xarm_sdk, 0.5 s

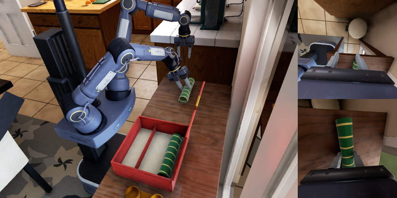R 470 228 31, 47 0 -88, 88 1 47, 37. L 406 417 133, 0 0 -100, 100 1 0, 53. Base. Camera 706 -702 719, -36 70 -62, 92 39 -9
right.set_servo_cartesian([469.7, 228.1, 30.5, 152.0, 0.1, 90.5])
right.set_gripper_position(288)
left.set_servo_cartesian([406.0, 417.0, 132.7, 179.9, 0.0, 90.8])
left.set_gripper_position(410)
base.move(0.0, 0.0, 0.0)

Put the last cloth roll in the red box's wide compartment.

right.set_servo_cartesian([469.6, 228.0, 65.0, 152.1, 0.1, 90.6])
right.set_gripper_position(250)
left.set_servo_cartesian([406.0, 417.1, 132.7, 179.9, -0.1, 90.8])
